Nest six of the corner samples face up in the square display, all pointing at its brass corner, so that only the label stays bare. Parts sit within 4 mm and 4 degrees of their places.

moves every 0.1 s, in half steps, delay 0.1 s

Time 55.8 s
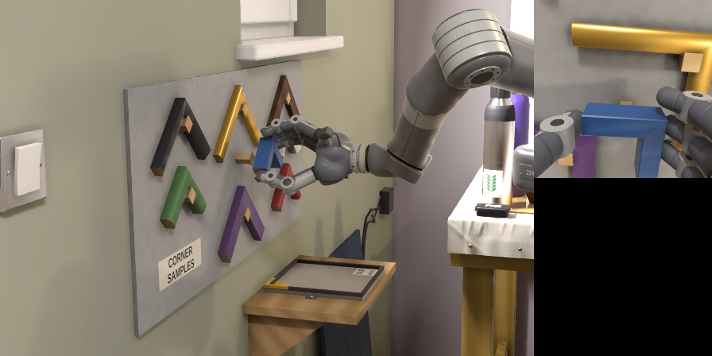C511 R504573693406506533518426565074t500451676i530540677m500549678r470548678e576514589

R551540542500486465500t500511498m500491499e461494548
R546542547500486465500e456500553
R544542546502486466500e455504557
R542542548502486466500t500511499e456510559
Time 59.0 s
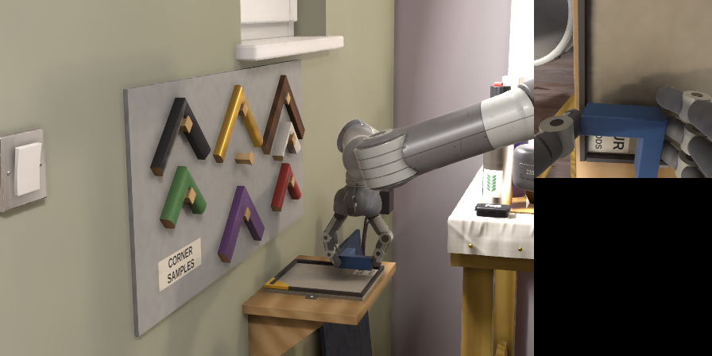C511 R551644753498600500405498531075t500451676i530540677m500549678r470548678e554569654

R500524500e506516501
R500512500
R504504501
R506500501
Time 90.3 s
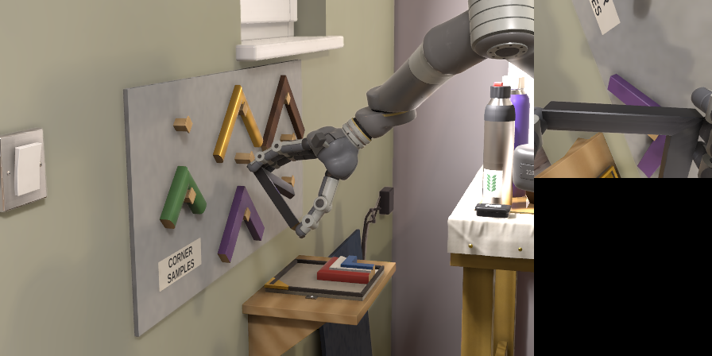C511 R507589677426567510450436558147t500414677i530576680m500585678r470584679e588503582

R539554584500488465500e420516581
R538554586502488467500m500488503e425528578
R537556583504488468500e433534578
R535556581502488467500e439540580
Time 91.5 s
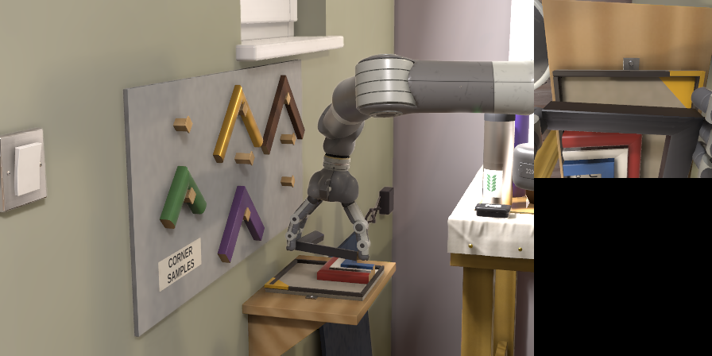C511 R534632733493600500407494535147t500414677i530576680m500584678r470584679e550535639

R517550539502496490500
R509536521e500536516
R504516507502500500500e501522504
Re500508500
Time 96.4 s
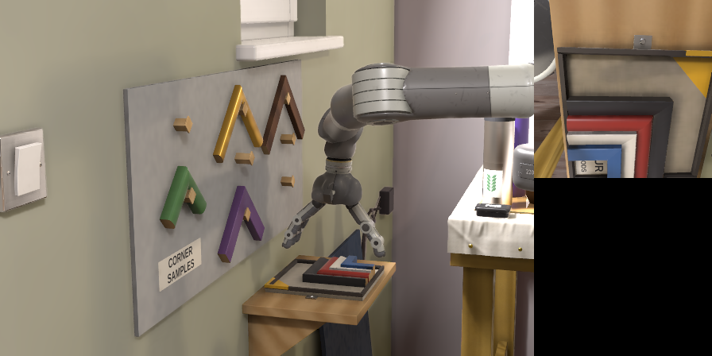C511 R535627734488599501408489538152t500393667i530604669m500604669r470604669e550529637

R489438460496514534500e515434467
R485440459496514534500
R484442457496514532500
R482440458496512534500
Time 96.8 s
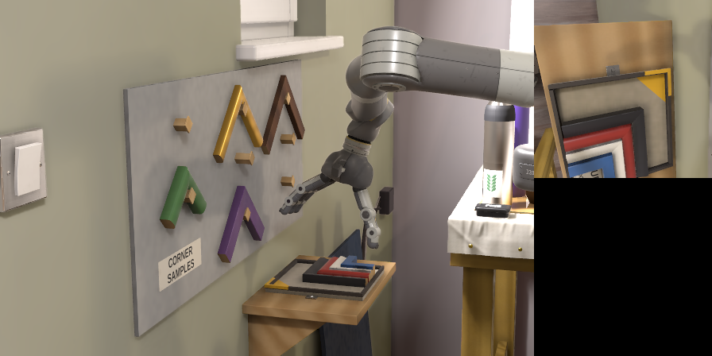C511 R532613725462593502419466549152t500393667i530604669m500604669r470604669e555514630

R481442460496512534500e527436476
R479442460496514534500e529446468
R477444459496514534500e531446468
R475444459496514534500e534446471
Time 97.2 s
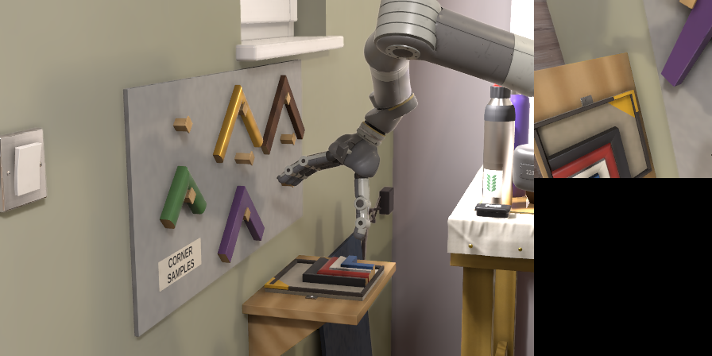C511 R527600716440580505436449557152t500393667i530604669m500604669r470605669e561501623

R473446460496512534500e534450471
R471446460496512534500e536454472
R469446459498514534500e539458468
R466446461497514536500e536464470
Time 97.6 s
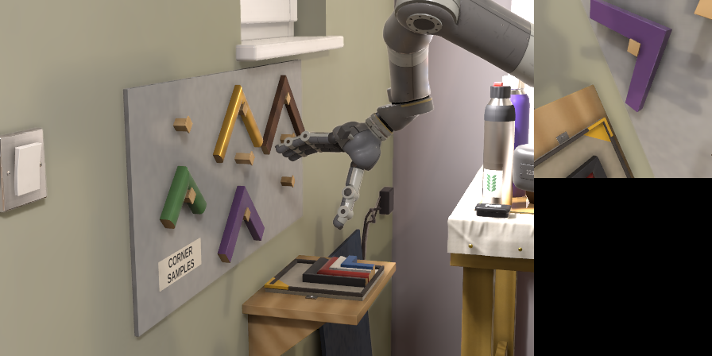C511 R520587707422562510458436564152t500393667i530604669m500604669r470605669e569490615

R465446460497512536500e534470471
R464450462496512534500e532478471
R462450464496514534500e531484468
R459450465498514534500e527492466
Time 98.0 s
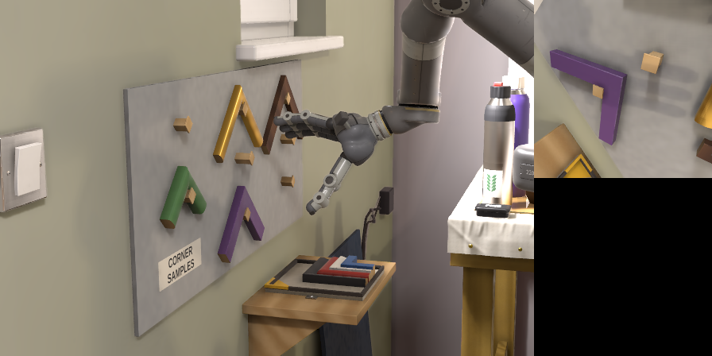C511 R512575699410540518483430569152t500393667i530604669m500604669r470605669e577485608

R457450465497512536500e524502463
R453450466497512536500e520512462
R450452469498514534500
R450456471498512533500
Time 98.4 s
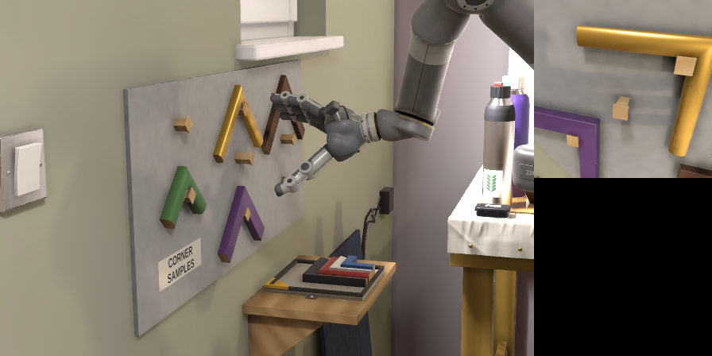C511 R502563691405515527509430571152t500393667i530604669m500604669r470605669e582486600

R452464478498508524500
R461476490499506514500
R474486496
R490494498501500502500
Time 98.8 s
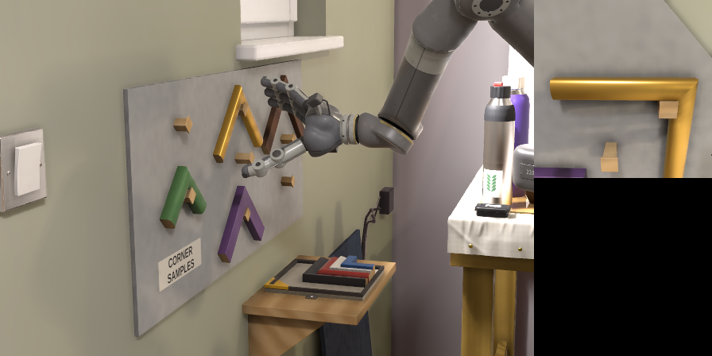C511 R493556688406502533524434571152t500393667i530604669m500604669r470605669e584488596

R498498500
hold
hold
R486498505
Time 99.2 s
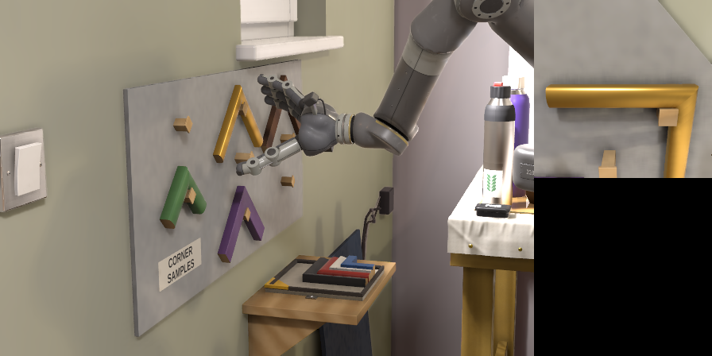C511 R492555688406501533524433571152t500393667i530604669m500604669r470605669e583488596

R472498512
R461500517e482516508
R457500516
R466498512
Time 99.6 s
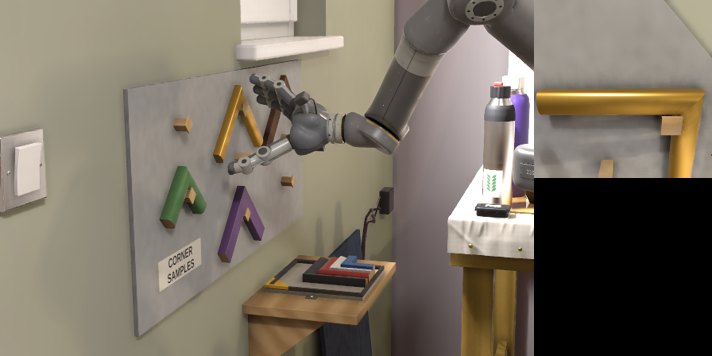C511 R485555691406501533524433571152t500393667i530604669m500604669r470605669e580491598

R481498510
hold
hold
R500498500
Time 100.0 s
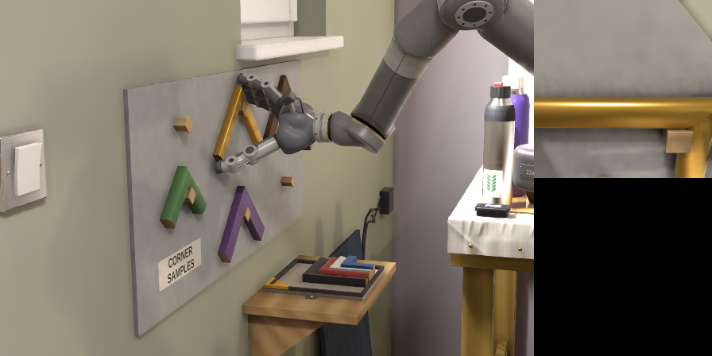C511 R482555692406501533524433571152t500393667i530604669m500604669r470605669e578491600

hold
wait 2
Rt500498499i500493505m500492505r500492505
Ri500489508m500489508r500488508
Rt500499500i500496503m500496503r500496503
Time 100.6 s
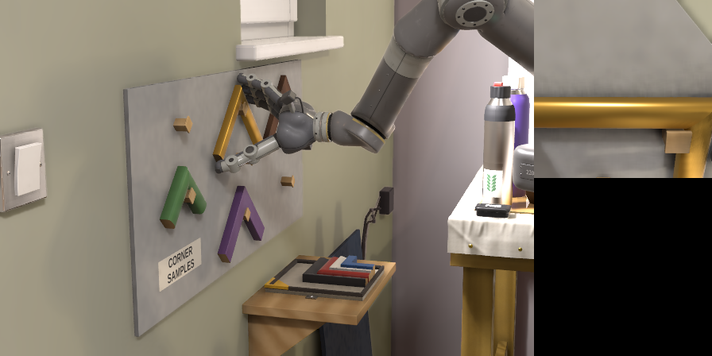C511 R482555692406500534525433570152t500392666i530601672m500601672r470601672e578491600

Rt500504503i500501499m500501499r500501499
Rt500510506i500500499m500500499r500500499
Rt500521511i500491504m500491504r500490504
Rt500520509i500489505m500489505
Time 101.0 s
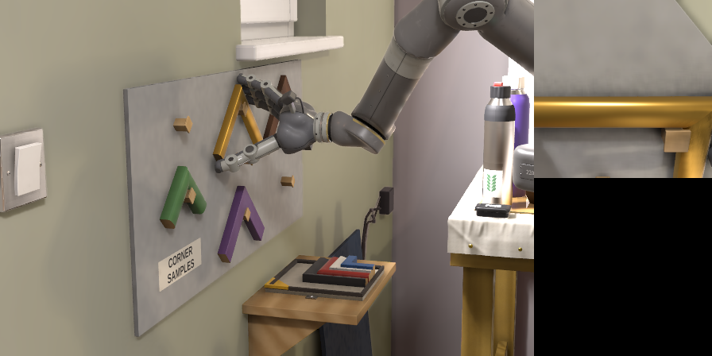C511 R482555692406500534525433570152t500395668i530601672m500601672r470601672e578492599

Rt500517508r500489505
Rt500515507i500493503r500489505
hold
R496498499
R495492497i500494503
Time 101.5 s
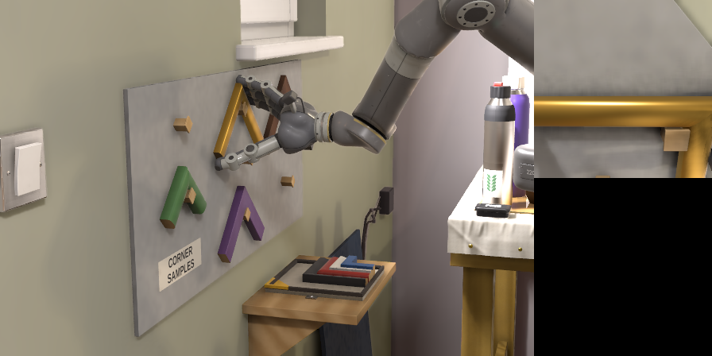C511 R482555692406500533525433570152t500399670i530598674m500599673r470600672e579491599

R497490495
R503492495
R512498493
R525500492
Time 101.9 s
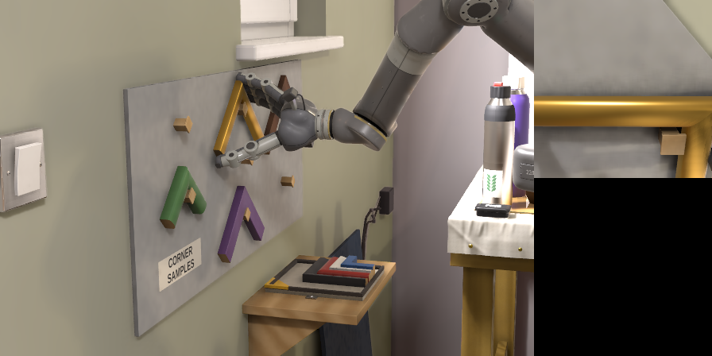C511 R483553691406500533525434571152t500399670i530597674m500598673r470600672e580490599

R543504492501500496500
R562516493500496490500
R570530501500492482500i500495502r500488506e510478509
R565540514500490473500e503476521
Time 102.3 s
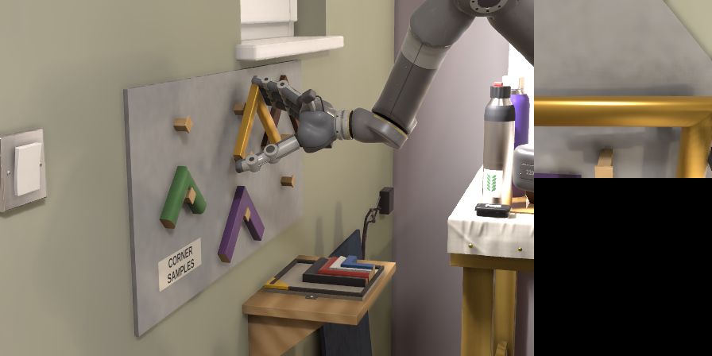C511 R496557689405508531517432571152t500399670i530597674m500598673r470600673e584485599

R556548524502488467500e491476535
R550552529502486466500e484482541
R546554532500486465500e479490542
R543556533500486465500e474496539
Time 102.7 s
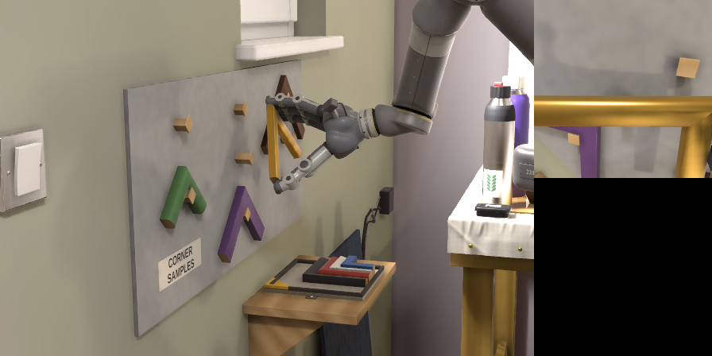C511 R507569695407531522493430571152t500399670i530597674m500598673r470599673e581481607

R539554534502486466500e470504536
R534556535502488466500e469512533
R532558537502488466500e468520531
R532558537502488466500e466526531
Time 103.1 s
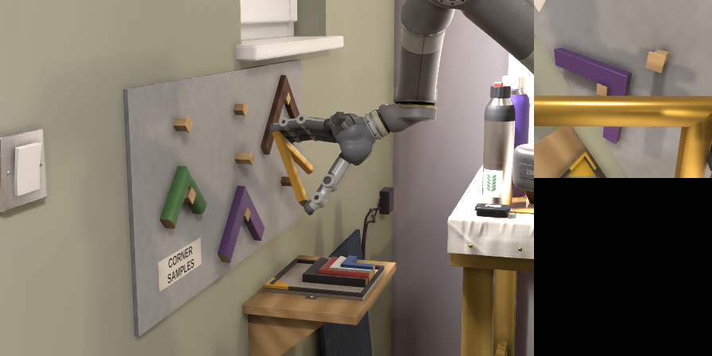C511 R515581701415551514471433568152t500399670i530597674m500598673r470599673e575483613

R530558538503488464500i500496502r500488505e465532533
R528558538501488463500e464538530
R525560539500488465500e462546530
R523560541502488466500e462550530
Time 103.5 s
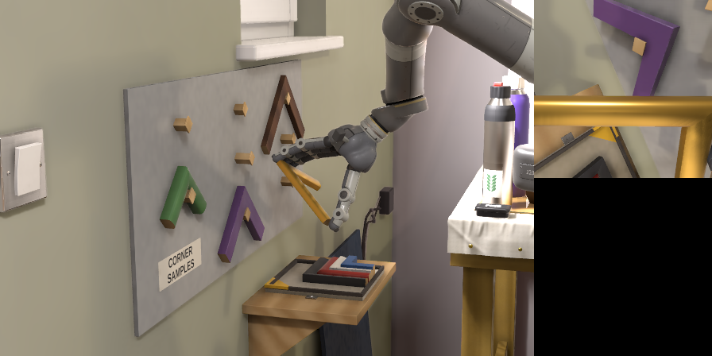C511 R522596711433574506445445563152t500399670i530597674m500598673r470599673e565492623

R521560540502488466500e464552530
R519562540502486466500e464558530
R517562541502486466500e466564529
R513562540504488466500
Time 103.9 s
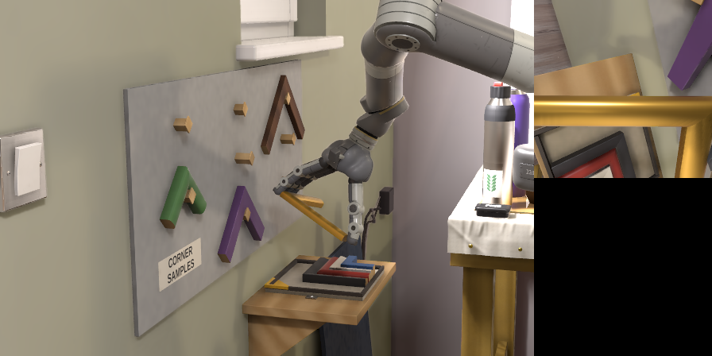C511 R527609719452587501428459557152t500399670i530597674m500598673r470599673e559502629

R511562540504488468500
R511564540502488467500
R508566541502488466500e478576532
R505566538504488466500e481584526
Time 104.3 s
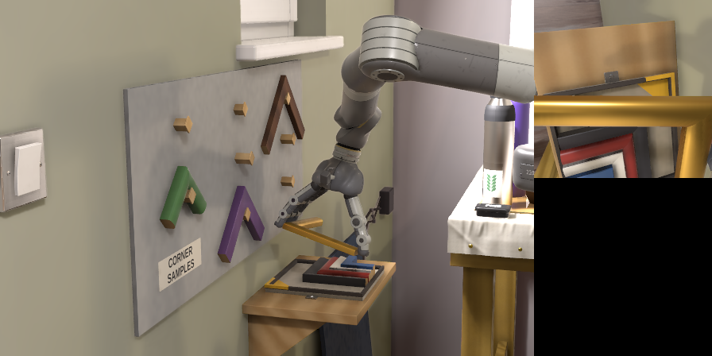C511 R530623728476597499415479549152t500399670i530597674m500598673r470599673e553515637

R503568536503488470500i500497501
R502568533502488474500
R501560527503492480500
R500544516502496490500
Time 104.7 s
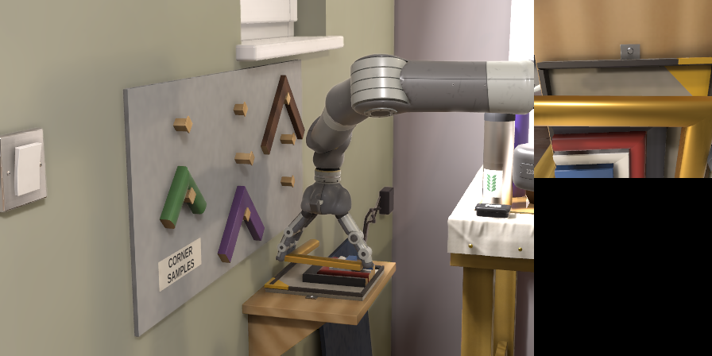C511 R531640736500600499408501540152t500399670i530597674m500598673r470599673e549535646

R500526506
hold
hold
hold
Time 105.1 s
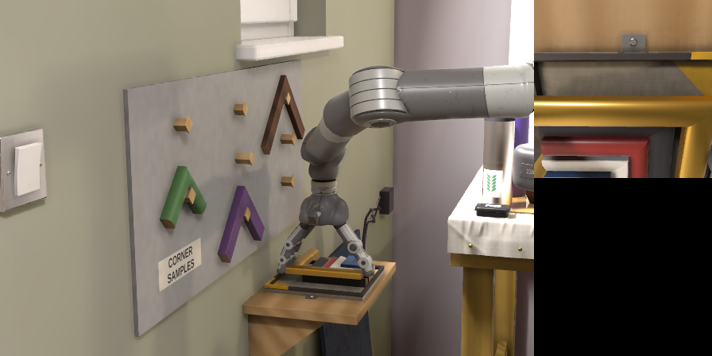C511 R531644737501600499408501539152t500399670i530597674m500598673r470599673e549537648

hold
hold
R500504500503500497500
R500512500503500495500
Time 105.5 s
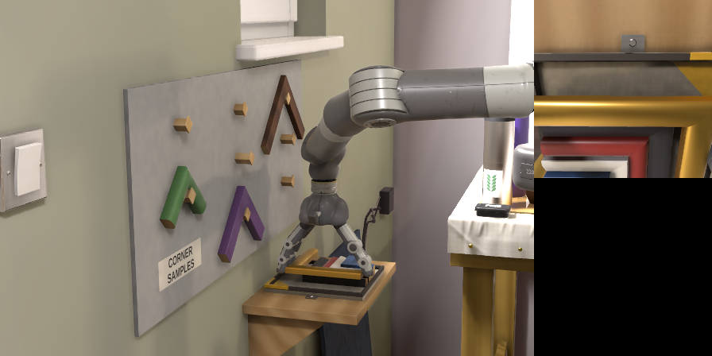C511 R531644737502600500408502539152t500399670i530597674m500598673r470599673e549538647

R500522500e500526498
R502528500500500498500
R502522500
R500510500
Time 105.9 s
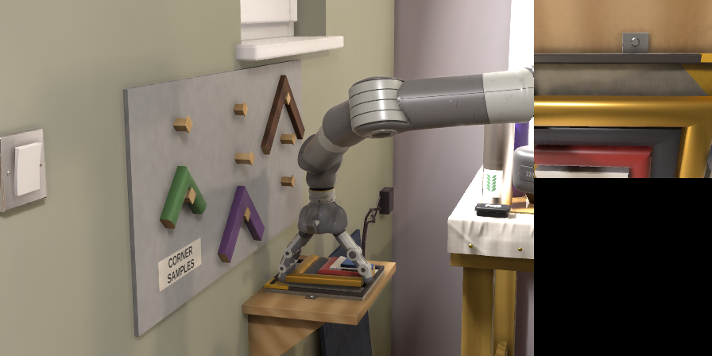C511 R531649737504600501408503539152t500399670i530597674m500598673r470599673e549542647

R504504501
R506502501
R508500502
R506500501
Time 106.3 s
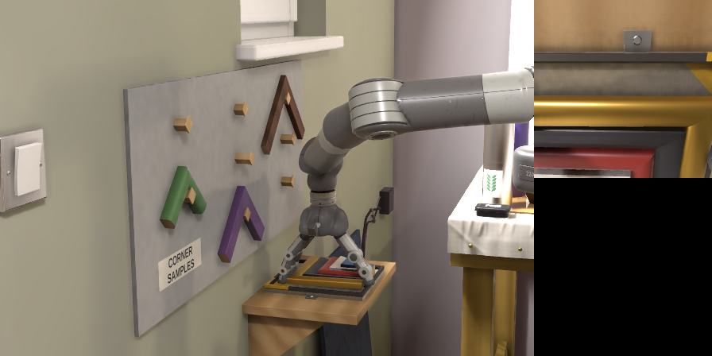C511 R532650738504600501408503539152t500399670i530598674m500598673r470599673e549543648

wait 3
Rt500507504i500499501m500496502r500494503
Rt500501500i500499500m500500501r500500501
Rt500499499i500501499m500502499r500502499
Rt500497498i500503498m500503498r500502498
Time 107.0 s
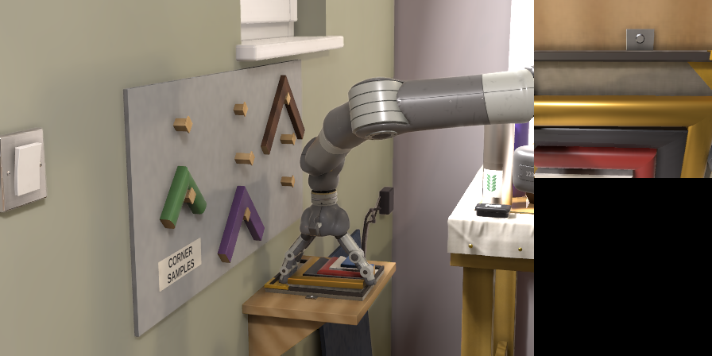C511 R532650738504600501408503539152t500397670i530598673m500600673r470601673e549543648

Rt500496497i500504497m500503497r500503497
Rt500497498i500504497r500504496
Ri500503498m500503498
Ri500503499
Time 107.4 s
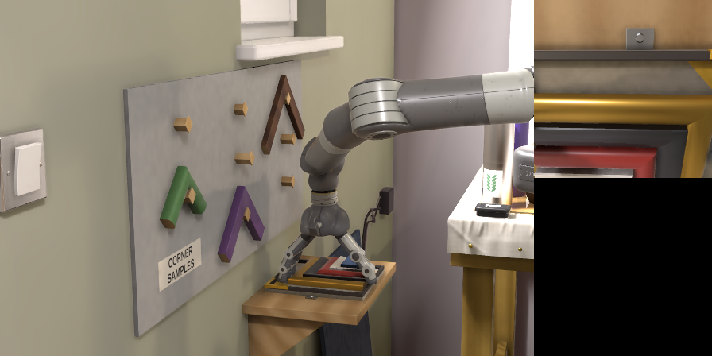C511 R532650738504600501408503539152t500394667i530602670m500603670r470604669e549543648

Ri500502499r500501500
hold
Rt500499500
hold
R500492500r500499500
R500482500
R500474500
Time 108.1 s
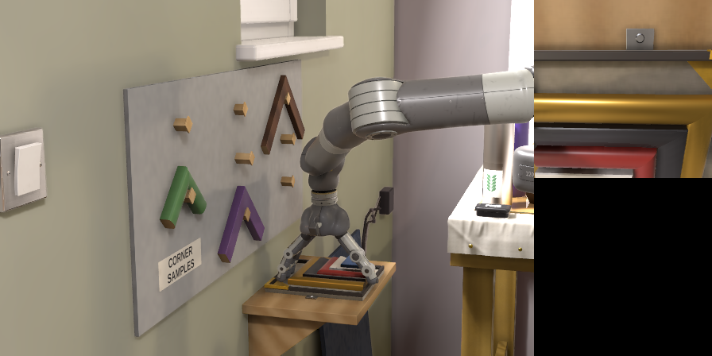C511 R532649738504600501408503539152t500393667i530604669m500604670r470605669e549542647

R500472500
R500478500
hold
R500498500
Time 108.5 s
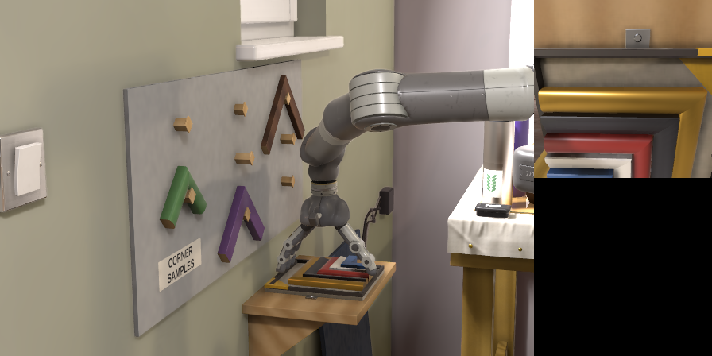C511 R532644738504600501408503539152t500393667i530604669m500604670r470604669e549539647

hold
hold
R500486500t500512507i500492505m500492505r500492505
R500468500503498503500t500516509i500489508m500488508r500489508
R500452502510494511500i500489507m500488507r500489507
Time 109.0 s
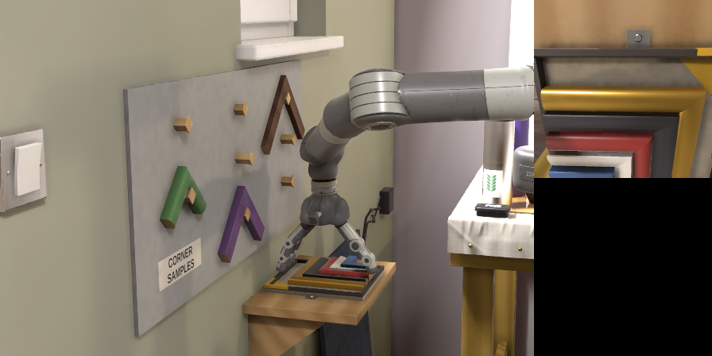C511 R532641738504600501408503539152t500397670i530601672m500601672r470601671e549537645

R500444500514490518500t500511504i500489505m500488504r500488505e506478452
R501438502519488521500t500508502i500486503m500487502r500486503
R501438504521486524500i500489501m500488500
R499440506521486524500t500501500i500488500m500488500r500488500e511482447
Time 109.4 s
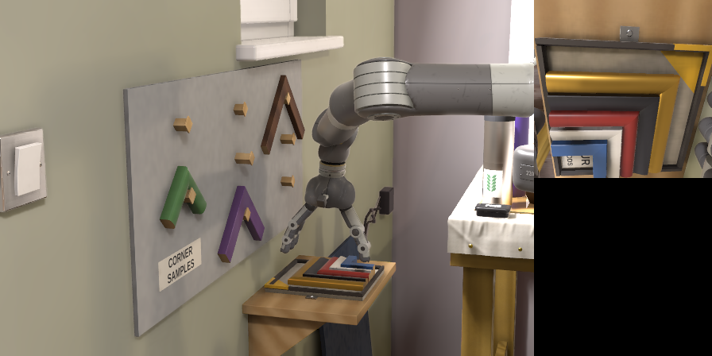C511 R532629739489598514406485531149t500412676i530585678m500584678r470585678e551531634

R498440508523486524500t500501500i500489500m500488500r500489500
R498442508523488524500t500509499i500489499m500488500r500489499
R498442508521488524500t500511500i500489500m500488500r500489500
R498442510521486524500t500511499i500488500m500488500r500489500e510494469
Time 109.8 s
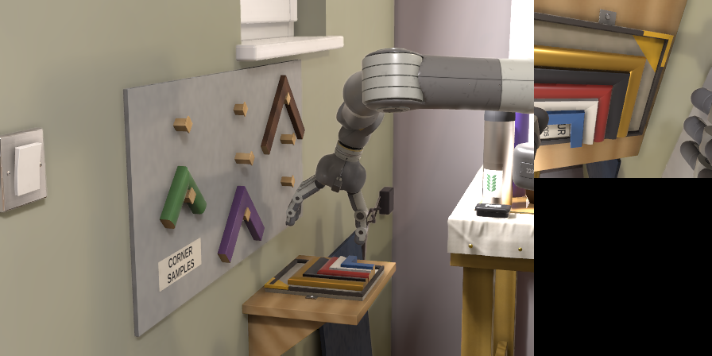C511 R531615740469591528408463517129t500417676i530571678m500569678r470571678e553527625

R498442510523486524500t500510499i500487500m500488500r500488500
R496442509523486524500t500509499i500488500m500488500r500488500
R495442511523486524500t500510500i500488500m500488500r500488500e504494491
R497444514523486524500t500511500i500488500m500488500r500488500e501502494
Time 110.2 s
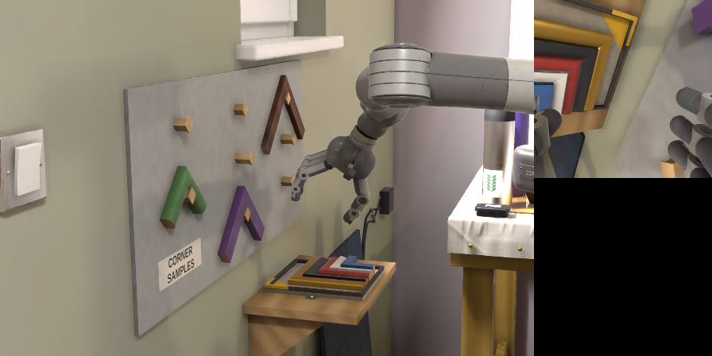C511 R530603742452580537415448501106t500427676i530558678m500556678r470559678e555526621

R495444513520486526500t500512500i500488500m500488500r500488500e499498506
R493444513520486526500t500512500i500488500m500488500r500488500
R494444515522486526500t500512500i500488500m500488500r500488500
R494446515523486524500t500511500i500488500m500489500r500488500e494490525
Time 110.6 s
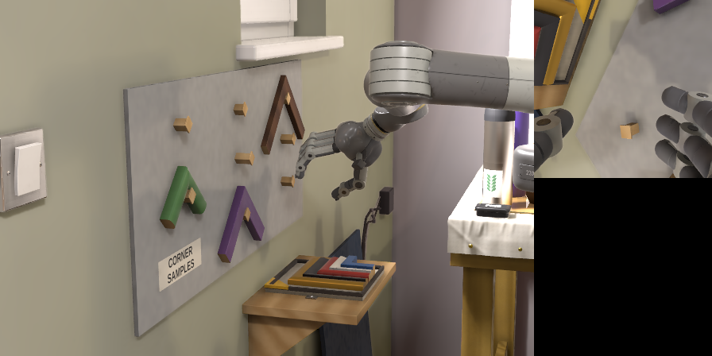C511 R528590745434562543427434483080t500439676i530544678m500542678r470545678e555525621

R492446515521486524500t500512500i500495500m500495500r500490500e492490531
R492446515520486526500t500512500i500495500m500496500r500495500e491484537
R492446515522486526500t500512500i500496500r500496500e491480543
R492444516522486526500t500512500m500498500r500498500e492476549
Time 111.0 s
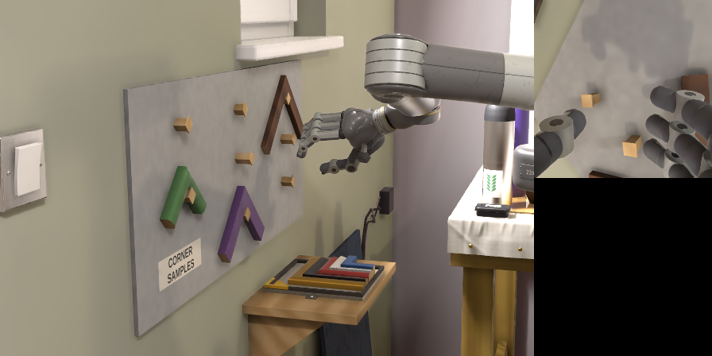C511 R526576749419538544445426461055t500454676i530534678m500533678r470533678e553521630

R489444518520486526500t500504500i500499500r500499500e494472558
R487446517520486526500t500504499i500497499m500497499r500497499e496472565
R485446519522484526500t500504500i500499500m500499500r500499500e496470567
R483448518521486524500t500505500r500501500
